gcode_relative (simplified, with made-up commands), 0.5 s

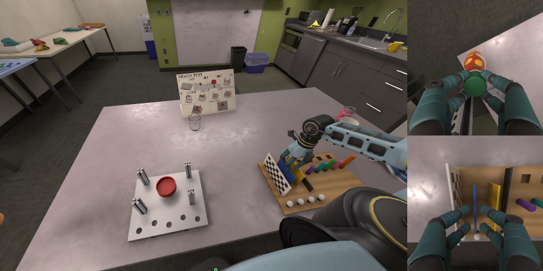R 291 -538 881, 0 0 -100, -27 -96 0, 16, tips 19 -16 131, 19 16 131, -19 16 131, -19 -16 131. L 491 470 1146, 0 0 -100, 74 -67 0, 16, tips 19 16 130, 19 -16 130, -19 -13 130, -19 12 130. Base. Camera 127 -35 1421, 64 -31 -70, -43 -90 0

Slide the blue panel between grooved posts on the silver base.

T1 G91 G1 X-1.1 Y-0.2 Z-27.4 A0.2 B-0.6 C0.5 S15.6
T2 G91 G1 X0.0 Y0.0 Z0.0 A0.0 B0.0 C0.0 S0.4
T2 M100 (ring) 0.0 0.0 1.0
